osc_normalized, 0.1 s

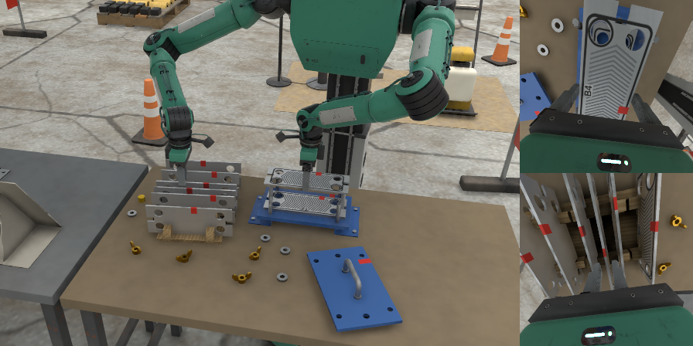R 465 -395 996, 0 0 -100, 96 27 0, 22. L 323 -32 999, 0 0 -100, -99 -15 0, 99. Base. Camera 1679 280 1879, -80 -28 -53, -34 94 1

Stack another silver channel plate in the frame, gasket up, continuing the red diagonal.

[0.000, 0.000, -0.038, 0.000, 0.000, 0.000, 0.61, 0.000, 0.003, -0.032, 0.000, 0.000, 0.000, -0.63, 0.000, 0.000, 0.000]
